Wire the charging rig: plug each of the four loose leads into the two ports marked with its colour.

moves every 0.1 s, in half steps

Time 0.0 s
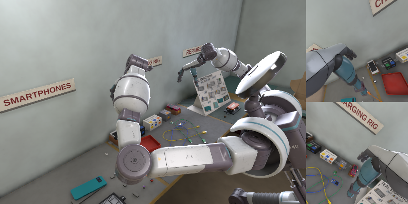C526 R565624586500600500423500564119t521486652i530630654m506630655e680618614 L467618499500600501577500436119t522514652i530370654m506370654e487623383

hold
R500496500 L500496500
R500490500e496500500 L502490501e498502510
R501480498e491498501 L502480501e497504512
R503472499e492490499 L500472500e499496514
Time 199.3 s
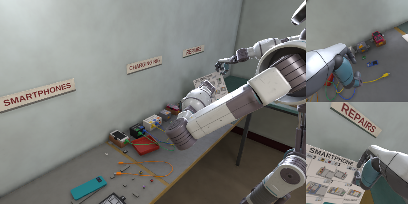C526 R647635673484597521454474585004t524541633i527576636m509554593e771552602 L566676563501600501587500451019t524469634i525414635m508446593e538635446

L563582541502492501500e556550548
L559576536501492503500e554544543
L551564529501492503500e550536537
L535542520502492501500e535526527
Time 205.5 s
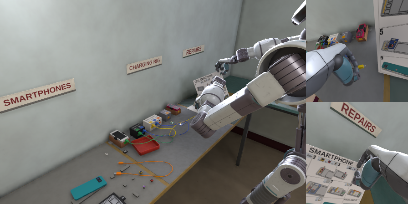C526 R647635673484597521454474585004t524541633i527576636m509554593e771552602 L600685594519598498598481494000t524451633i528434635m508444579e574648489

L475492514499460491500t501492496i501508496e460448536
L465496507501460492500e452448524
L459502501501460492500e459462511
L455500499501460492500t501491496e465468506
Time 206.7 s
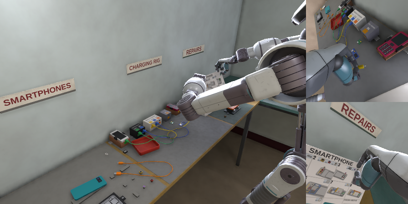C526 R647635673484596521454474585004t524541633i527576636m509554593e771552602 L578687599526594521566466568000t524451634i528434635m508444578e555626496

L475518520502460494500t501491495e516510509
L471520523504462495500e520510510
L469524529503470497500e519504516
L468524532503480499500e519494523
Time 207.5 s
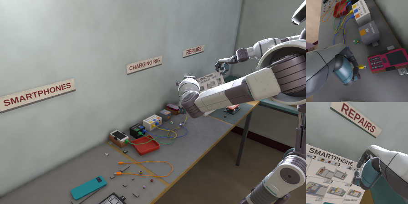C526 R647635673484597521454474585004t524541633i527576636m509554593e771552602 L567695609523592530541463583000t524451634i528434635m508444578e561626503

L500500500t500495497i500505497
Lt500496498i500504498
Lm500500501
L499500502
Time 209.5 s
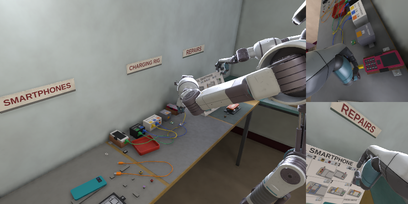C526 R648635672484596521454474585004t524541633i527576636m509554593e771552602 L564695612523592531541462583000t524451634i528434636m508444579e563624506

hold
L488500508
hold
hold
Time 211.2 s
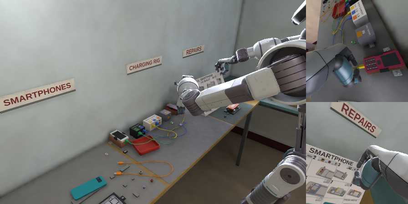C526 R647635673484597521454474585004t524541633i527576636m509554593e771552602 L565695612522592531541462583004t524459633i526424636m509446592e562624506

L501478487t500507500i499493500
L496458473t500510501i499491499
L491444458e455498461
L476438436500498500500t500503500i500497500e441498442
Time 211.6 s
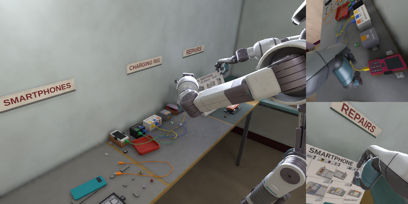C526 R647635673484597521454474585004t524541633i527576636m509554593e771552602 L564689608522592531541462583016t524468634i526416635m509446593e557625501

L460440422t500501499e438498430
L450446411497496501500e438500423
L442454408496496500500e442496423
L438466406494494500500e439488422
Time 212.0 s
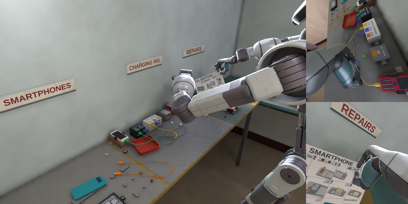C526 R647635672484597521454474585004t524541633i527576636m509554593e771552602 L555677590520593531539463584019t524469633i526414635m509446593e545625485

L433468409496494500500e435472420
L432476406495494502500e436466418
L432480406493494501500e440466418
L429482407493492501500e448468419
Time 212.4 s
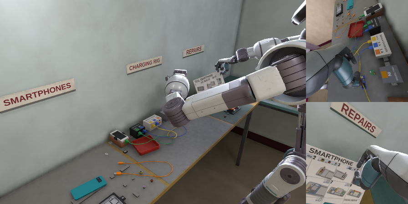C526 R647635673484596521454474585004t524541633i527576636m509554593e771552602 L542671571517594529536466587019t524469633i526414635m509446593e532619468

L429486407493492501500e455470418
L427488408495492502500e454458417
L429494409495492502500e454450417
L427494408495492502500e462456418
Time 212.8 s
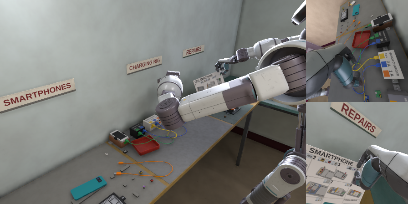C526 R647635673484597521454474585004t524541633i527576636m509554593e771552602 L528669552514595527531470590019t524469633i526414635m509446593e523611451

L426494410493492501500e474468421
L429498409493492501500e482476422
L429504409493492501500e485478425
L428504411492490503500e489478426
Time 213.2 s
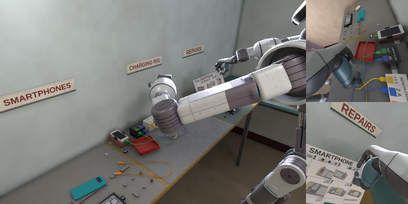C526 R647635673484597521454474585004t524541633i527576636m509554593e771552602 L515669536512596524527473593019t524469633i526414635m509446593e519605435

L425504412492490503500e491478432
L427508413492490503500e493478432
L428512411492490503500e496478436
L427514413492488503500e497478443
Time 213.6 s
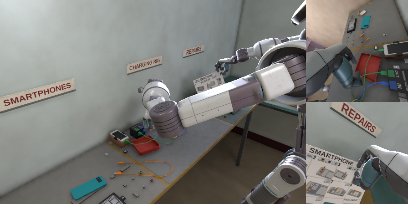C526 R647635672484597521454474585004t524541633i527576636m509554593e771552602 L498671515508598519520479596019t524469633i526414635m509446593e517601421

L427516415492488503500
L429524413490486503500
L429526413490486504500
L428528417490484504500
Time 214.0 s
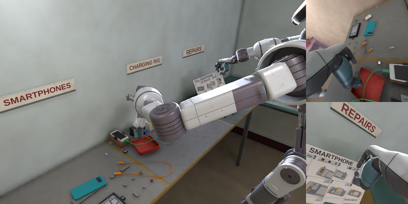C526 R647635672484597521454474585004t524541633i527576636m509554593e771552602 L485674500505599515513484598019t524469633i526414635m509446593e518598411

L431538420488482504500e501494481
L434550424486480503500
L439556432485480505500
L454564447486482503500
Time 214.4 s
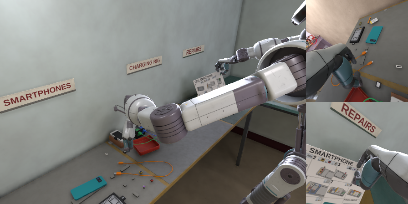C526 R647635672484596521454474585004t524541633i527576636m509554593e771552602 L470684482502600506498494600019t524469633i526414635m509446593e518599410

L468562466490486504500
L481550482492490503500
L491534490495494502500
hold
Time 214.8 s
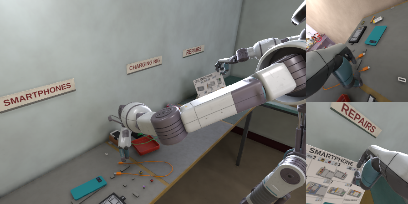C526 R647635673484597521454474585004t524541633i527576636m509554593e771552602 L465694476501600500491500600019t524469633i526414635m509446593e519603414

L500504500
hold
hold
hold
L500508500t500497500i500504500
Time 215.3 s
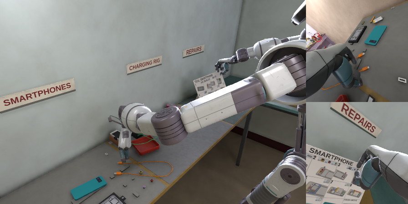C526 R647635673484597521454474585004t524541633i527576636m509554593e771552602 L465695476500600500490500600019t524469633i526414635m509446593e519604414

L498516499t500495500i500505500
L498528499i500505500
L496536499i501504500
L498538499i500502500
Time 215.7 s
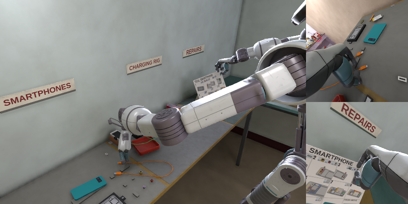C526 R647635673484597521454474585004t524541633i527576636m509554593e771552602 L465699476500600500490500600012t524465633i526419635m509446593e520606416

L500534500t500498500i500501500e503508514
L500524500t500501499i500502499
L498516499t500496498i501507498m500500498
Lt500499500i500500501m500500501
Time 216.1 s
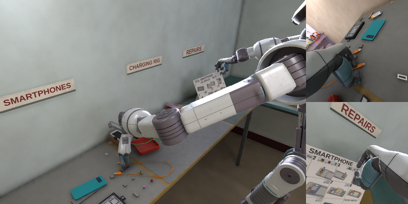C526 R647635673484596521454474585004t524541633i527576636m509554593e771552602 L464705476500600500490500600009t524464633i526422635m509446592e521607418

L500506500t500497499i500502499m500500499
Lt500500501i500497501m500500501
hold
Li499496502
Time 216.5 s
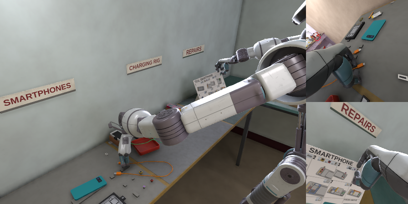C526 R647635673484597521454474585004t524541633i527576636m509554593e771552602 L464705476500600499490501600006t524461633i527423634m509446592e521608419

L500506500t500498500i500502501
L500508500t500495500i500504501
hold
Lt500496500i501504500
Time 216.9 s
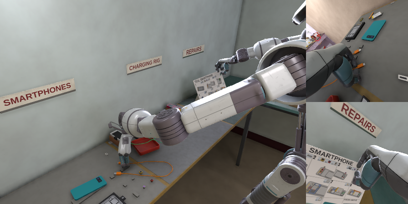C526 R647635672484597521454474585004t524541633i527576636m509554593e771552602 L464705475500600499490501599002t524458633i526424635m509446593e521608419

Li501505500
Lt500498500
Lt500497500i501505500
L499510504503500499500t500497500i501506499
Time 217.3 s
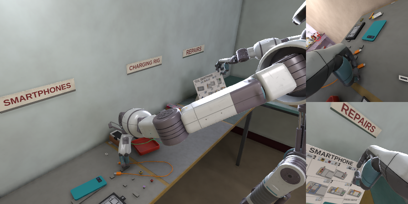C526 R648635672484596521454474585004t524541633i527576636m509554593e771552602 L464705475500600498490502599000t524454633i527426636m509446593e521608418

Lt500497500
Lt499497500i500506499
Lt500500499i500501499
Lt500496498i500503499m500500497
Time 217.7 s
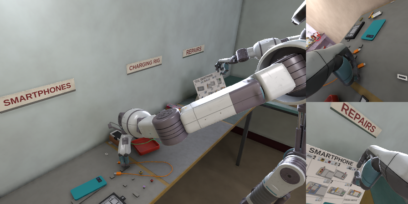C526 R647635673484597521454474585004t524541633i527576636m509554593e771552602 L464706476500600499490501599000t524452633i528433634m509446593e521608419

Lt501493497i501506498m500501496
Li501506498m500500496
Lt501492496i501506497m500500496
Li501506497m500500496
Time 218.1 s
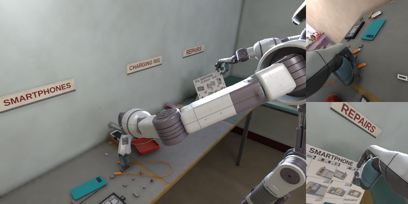C526 R647635673484596521454474585004t524541633i527576636m509554593e771552602 L464706476500600499490501599000t524451633i528434634m509446587e521608419

Lm500500496
Lm500500496
Lm500500496
Lm500500496
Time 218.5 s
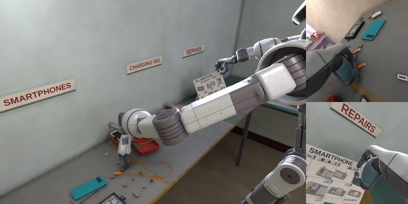C526 R647635673484597521454474585004t524541633i527576636m509554593e771552602 L464706476500600499490501599000t524451633i528434634m509446582e521608419

Lm500499497
hold
Lm500499499
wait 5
L502500501
L502492501
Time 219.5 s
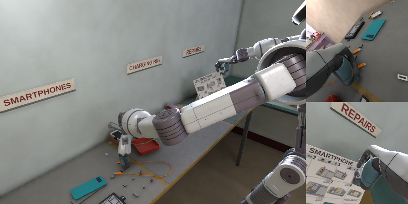C526 R647635673484597521454474585004t524541633i527576636m509554593e771552602 L464706476500600499490501599000t524451633i528434634m509444579e521608419

L502478501
L500460500t501495497i501504498
L500454500t500497498i500502499
L501462498
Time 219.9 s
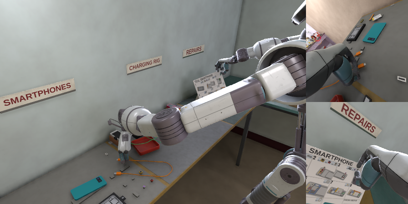C526 R647635673484596521454474585004t524541633i527576636m509554593e771552602 L464699476500600500490500599000t524451633i528433634m509444579e520605416

L502478501
L500490500
hold
hold
